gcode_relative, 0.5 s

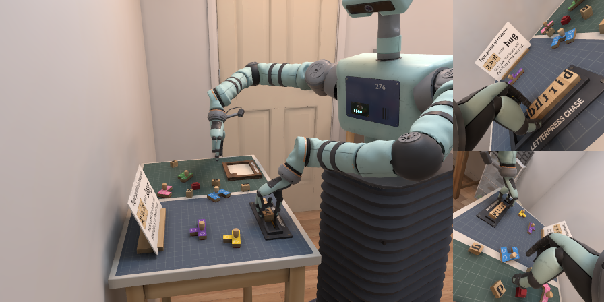R 466 -295 122, 1 1 -100, 64 77 1, 26, tips 13 13 105, 13 66 106, 5 36 62. L 463 -18 28, 0 0 -100, -93 36 0, 15, tips 12 -21 104, 12 -58 105, 5 -38 53. Base. Camera 975 688 497, -46 -83 -31, -87 49 -4

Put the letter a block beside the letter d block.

T1 G91 G1 X0.0 Y0.0 Z0.0 A0.0 B0.0 C0.0 S26.6
T2 G91 G1 X-0.1 Y-0.2 Z18.3 A0.0 B0.0 C0.0 S25.7
T2 M100 (thumb) -0.2 7.9 0.0
T2 M100 (index) -0.2 -8.3 0.1
T2 M100 (middle) 0.0 1.0 5.3
